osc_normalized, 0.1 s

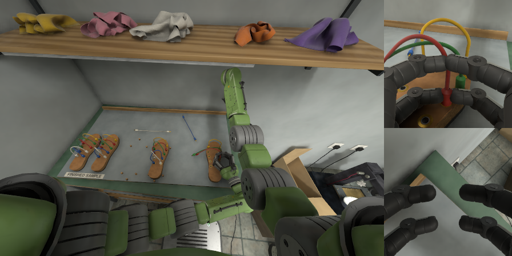R 749 -219 179, 29 -30 -91, -72 -70 0, 21, tips 19 -18 131, 18 19 131, -18 19 130, -18 -19 130. L 457 -132 65, 93 37 -4, 37 -93 -1, 0, tips 21 3 131, 18 -6 133, -18 -11 130, -18 9 130. Base. Camera 106 5 730, 62 4 -78, 6 -100 0

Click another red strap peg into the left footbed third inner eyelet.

[0.002, -0.002, -0.001, 0.000, 0.000, 0.000, 0.67, 0.000, 0.000, 0.000, 0.000, 0.000, 0.000, 0.000, 0.000, 0.000, 0.000, 0.000, 0.000, 0.000, 0.000, 0.003, 0.000, 0.000, 0.000, 0.86, 0.001, 0.094, 0.034, 0.000, -0.115, 0.050, 0.000, -0.102, 0.044, 0.000, 0.105, 0.044, 0.000, 0.000, 0.000]
